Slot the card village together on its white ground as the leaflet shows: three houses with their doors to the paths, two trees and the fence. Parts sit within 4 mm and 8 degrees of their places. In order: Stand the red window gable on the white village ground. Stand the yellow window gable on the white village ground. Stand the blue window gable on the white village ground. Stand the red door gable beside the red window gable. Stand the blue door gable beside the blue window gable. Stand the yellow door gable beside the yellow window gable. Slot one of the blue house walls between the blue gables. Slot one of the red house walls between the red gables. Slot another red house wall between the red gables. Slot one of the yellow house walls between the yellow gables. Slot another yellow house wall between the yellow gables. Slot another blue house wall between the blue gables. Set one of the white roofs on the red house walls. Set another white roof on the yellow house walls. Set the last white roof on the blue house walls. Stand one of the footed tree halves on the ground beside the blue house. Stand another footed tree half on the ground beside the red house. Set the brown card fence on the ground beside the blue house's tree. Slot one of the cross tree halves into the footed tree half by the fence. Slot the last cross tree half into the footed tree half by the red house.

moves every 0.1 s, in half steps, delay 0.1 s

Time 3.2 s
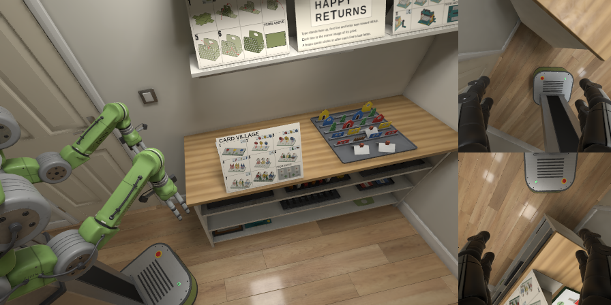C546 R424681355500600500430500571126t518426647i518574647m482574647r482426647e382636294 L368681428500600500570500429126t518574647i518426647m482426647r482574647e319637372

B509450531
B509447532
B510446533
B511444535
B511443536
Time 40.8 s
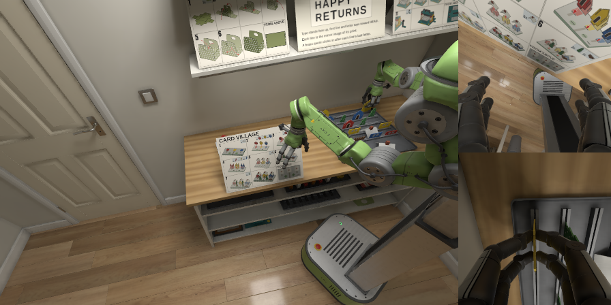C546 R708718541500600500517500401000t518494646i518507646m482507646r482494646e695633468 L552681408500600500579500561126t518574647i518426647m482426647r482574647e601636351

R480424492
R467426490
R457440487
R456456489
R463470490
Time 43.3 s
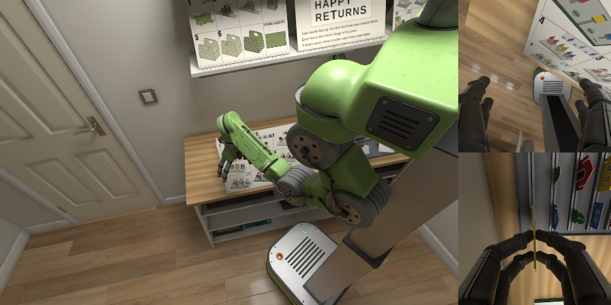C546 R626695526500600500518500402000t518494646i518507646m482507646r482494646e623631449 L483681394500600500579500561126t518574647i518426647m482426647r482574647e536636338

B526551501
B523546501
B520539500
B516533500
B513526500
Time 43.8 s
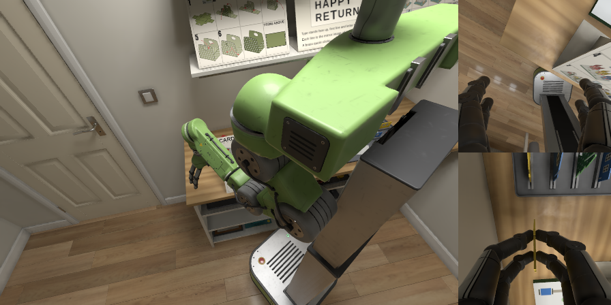C546 R597695520500600500518500402000t518494646i518507646m482507646r482494646e593631443 L454681388500600500579500561126t518574647i518426647m482426647r482574647e506636333

B509518500
B505509500
hold
hold
hold
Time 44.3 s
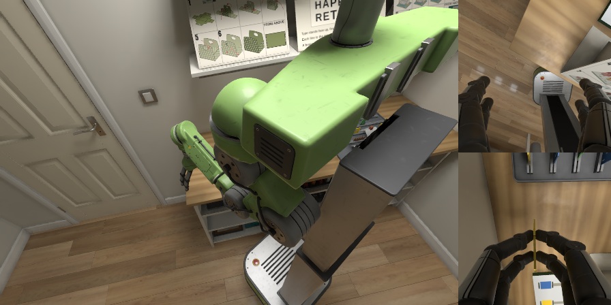C546 R590695519500600500518500402000t518494646i518507646m482507646r482494646e584631441 L447681387500600500579500561126t518574647i518426647m482426647r482574647e497636331

hold
hold
hold
R483498493
R470502489
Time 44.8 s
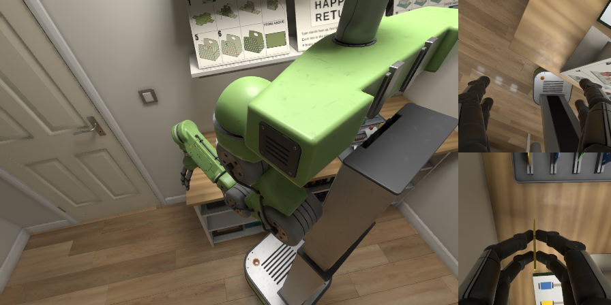C546 R590695519500600500518500402000t518494646i518507646m482507646r482494646e584631442 L447681387500600500579500561126t518574647i518426647m482426647r482574647e497636331

R453506487
R436510484501498503500
R419510482502498505500
R406512478502498505500
R398512478502498505500
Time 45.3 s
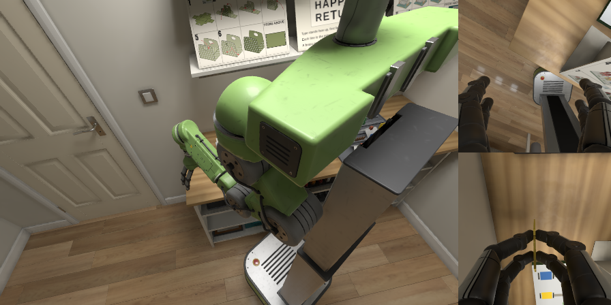C546 R573698515498600501519501402000t518494646i518507646m482507646r482494646e578634438 L447681387500600500579500561126t518574647i518426647m482426647r482574647e497636331

R398512480502498505500
R398514480502498505500
R399512481503498506500
R399512481503498506500
R399512481502498505500
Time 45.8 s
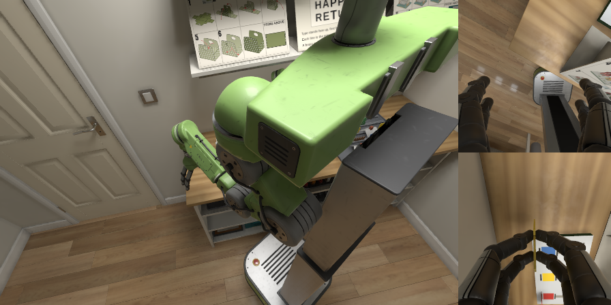C546 R545702511494600503520504402000t518494646i518507646m482507646r482494646e568638434 L447681387500600500579500561126t518574647i518426647m482426647r482574647e497636331

R398512480501498507500
R398514478503498508500
R400512475503498506500
R401512473503498506500
R402512471502498505500
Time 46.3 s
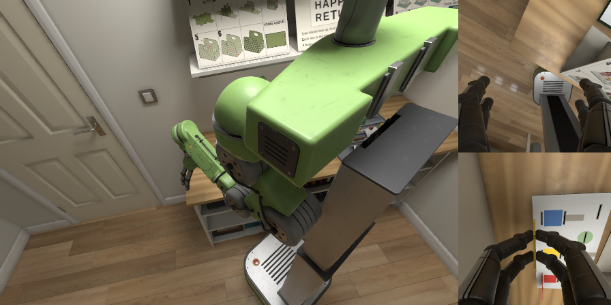C546 R517706505489599504522506403000t518494646i518507646m482507646r482494646e558639433 L447681387500600500579500561126t518574647i518426647m482426647r482574647e497636331

R406512469502498505500
R416510467502498505500
R428512469502498505500
R445516476
R464520483
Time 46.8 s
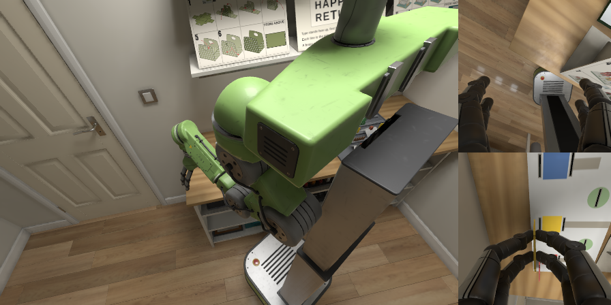C546 R493710498485599505524508403000t518494646i518507646m482507646r482494646e548639432 L447681387500600500579500561126t518574647i518426647m482426647r482574647e497636331

R482520491
R496518495
hold
Ri500481490r500518491
R501498498
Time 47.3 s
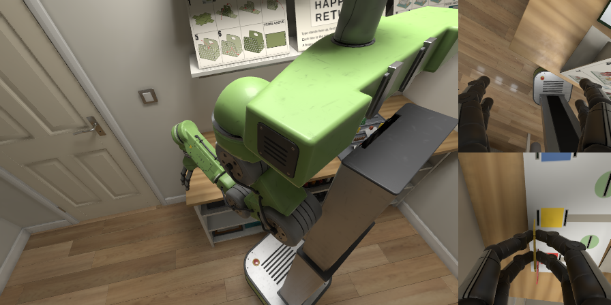C546 R490714496485599505523509403000t518494646i518507646m482507646r482494646e545639432 L447681387500600500579500561126t518574647i518426647m482426647r482574647e497636331

hold
R503500499
R511510497
R516520495502500501500
R514518494
R511512497
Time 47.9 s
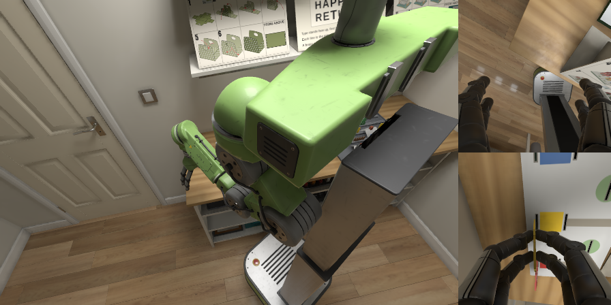C546 R491717496484599506523509403000t518494646i518507646m482507646r482494646e546641431 L447681387500600500579500561126t518574647i518426647m482426647r482574647e497636331

R510504498
R513504498
R513506498
R514504498
R517504498
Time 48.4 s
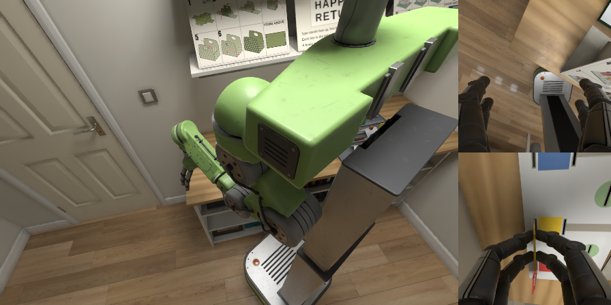C546 R493718496484598506523510403000t518494646i518507646m482507646r482494646e548642430 L447681387500600500579500561126t518574647i518426647m482426647r482574647e497636331

R515504497
R515506497
R514506498499500497500
R504502505497500492500
R497502505495500488500
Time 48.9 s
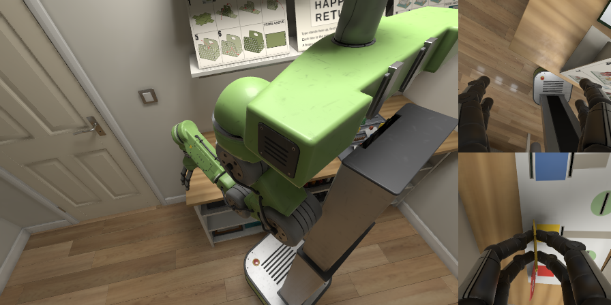C546 R497719496485599506524509403000t518494646i518507646m482507646r482494646e550643429 L447681387500600500579500561126t518574647i518426647m482426647r482574647e497636331

R491502504494500481500
R489502503493500478500
R492500503495500484500
hold
hold
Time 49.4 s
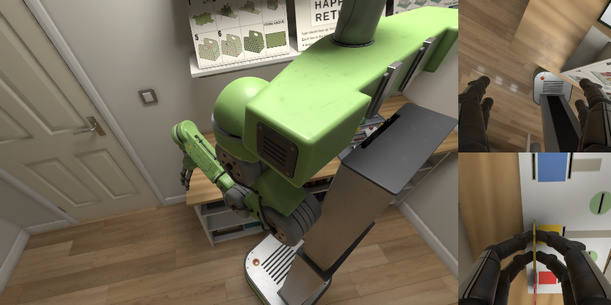C546 R495720497500600500524500403000t518494646i518507646m482507646r482494646e540634438 L447681387500600500579500561126t518574647i518426647m482426647r482574647e497636331

hold
hold
hold
R504498497
hold
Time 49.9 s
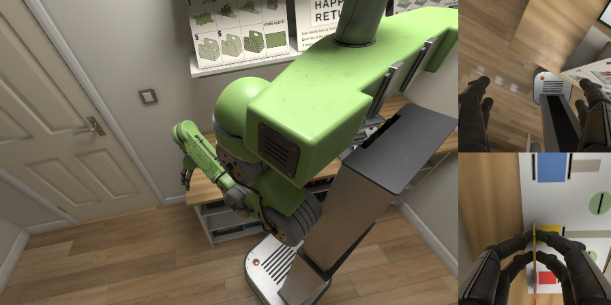C546 R495720497500600500524500403000t518494646i518507646m482507646r482494646e540634438 L447681387500600500579500561126t518574647i518426647m482426647r482574647e497636331

hold
hold
R503502499
R501504498501500498500
R501506498
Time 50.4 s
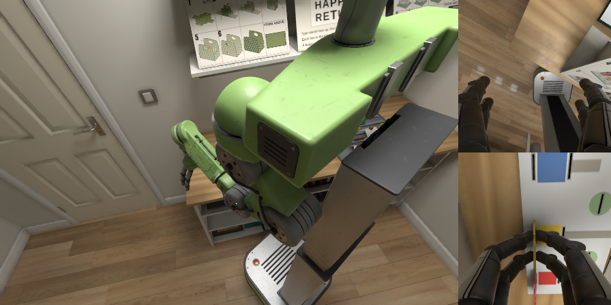C546 R495720497500600500524500403000t518494646i518507646m482507646r482494646e540634438 L447681387500600500579500561126t518574647i518426647m482426647r482574647e497636331

R501506498
hold
hold
Rt500510495i500485493m500487494r500514494
Rt500503498i500495498m500495498r500505498
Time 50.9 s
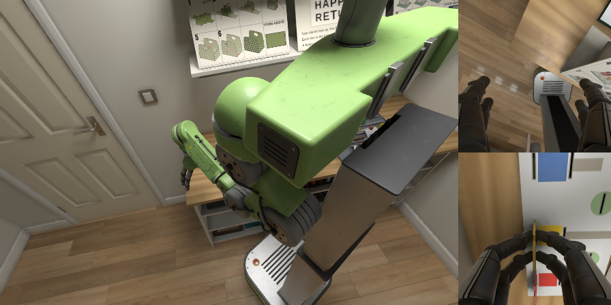C546 R495721497500600501524501403000t518494646i518507646m482507646r482494646e539633439 L447681387500600500579500561126t518574647i518426647m482426647r482574647e497636331

R504500497t500499500i500501500m500501500r500499500
Rt500499500i500501500m500501500r500499500
Rt500499500i500502500m500502500r500499500
Rt500498500i500502500m500502500r500498500
Rt500494500i500506500m500506500r500493500
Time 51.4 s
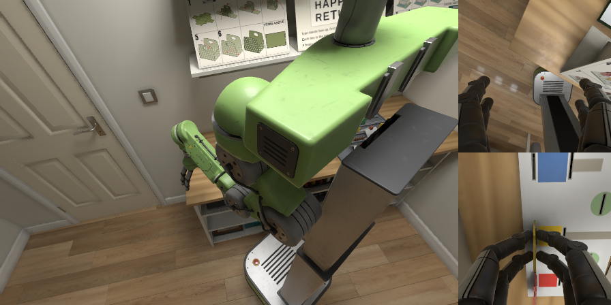C546 R495721497501600501524500403002t518492646i518509646m482509646r482492647e539634438 L447681387500600500579500561126t518574647i518426647m482426647r482574647e497636331

Rt500494500
hold
R501496498
R501484498
R501468498
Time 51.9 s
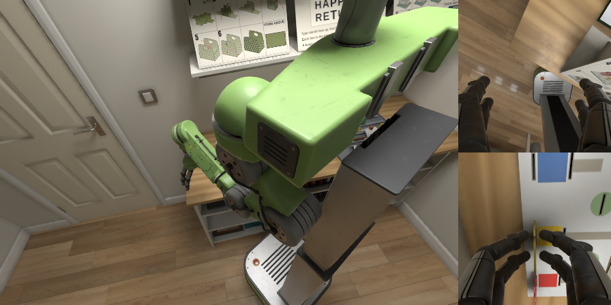C546 R495721497501600501524500403013t518486646i518515646m482515646r482485647e539634438 L447681387500600500579500561126t518574647i518426647m482426647r482574647e497636331

R502452496
R505442498
R519440499
R533446502
R544468503
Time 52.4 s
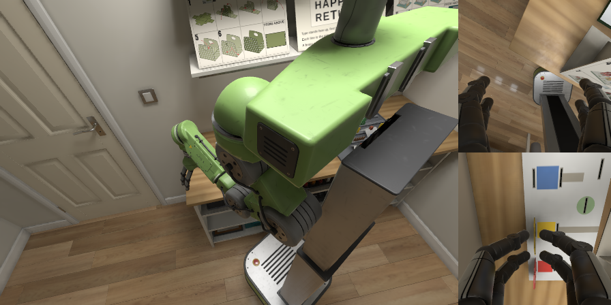C546 R497707497500600501524501403014t518486646i518515646m482515646r482485647e543634435 L447681387500600500579500561126t518574647i518426647m482426647r482574647e497636331

R548488503
R542500502
R530500502
R518498500
hold
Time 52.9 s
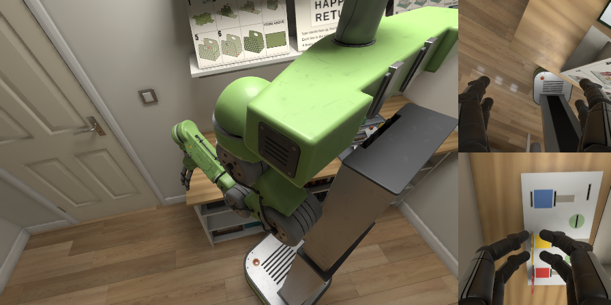C546 R507705498500600501524501403014t518486646i518515646m482515646r482485647e549636433 L447681387500600500579500561126t518574647i518426647m482426647r482574647e497636331

hold
hold
B498496500
B492485499
B485471497
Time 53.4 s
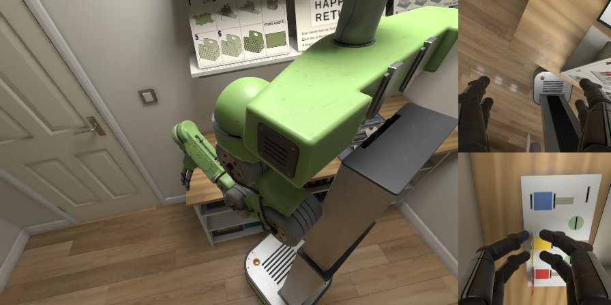C546 R508705498501600501524501403014t518486646i518515646m482515646r482485647e550636433 L448682387500600500579500561126t518574647i518426647m482426647r482574647e498636331

B481461496
B479458496
B481462497
B487473498
B494488499
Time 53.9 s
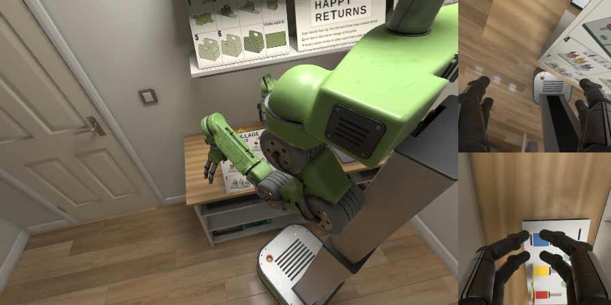C546 R536704504499600500523501403014t518486646i518515646m482515646r482485647e573636437 L474680394499600500580501560126t518574647i518426647m482426647r482574647e519636335

hold
hold
hold
hold
hold
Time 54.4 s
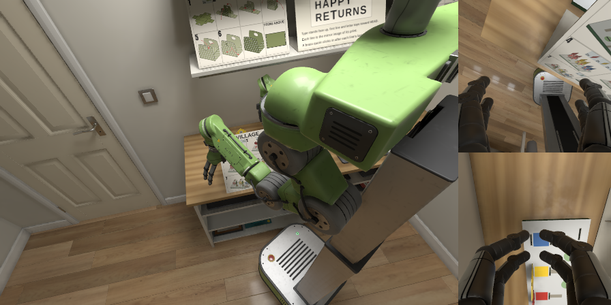C546 R533705503501600501523500403014t518486646i518515646m482515646r482485647e576636438 L471682393501600500580499560126t518574647i518426647m482426647r482574647e522636337

hold
hold
hold
hold
R513498497
